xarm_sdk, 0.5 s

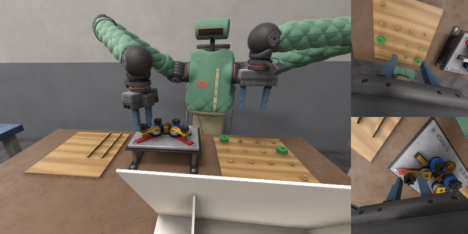R 825 -184 134, 0 0 -100, -91 41 0, 38. L 707 172 189, 0 0 -100, 14 -99 0, 60. Camera 1300 45 376, -90 -22 -38, -23 97 -1
right.set_servo_cartesian([824.6, -184.2, 133.9, 179.9, -0.1, -114.4])
right.set_gripper_position(290)
left.set_servo_cartesian([707.4, 172.4, 189.1, -179.9, 0.0, 8.1])
left.set_gripper_position(461)

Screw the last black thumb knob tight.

right.set_servo_cartesian([824.7, -185.7, 133.8, 180.1, 0.0, -51.7])
left.set_servo_cartesian([707.6, 171.9, 189.0, -179.8, 0.0, 8.1])
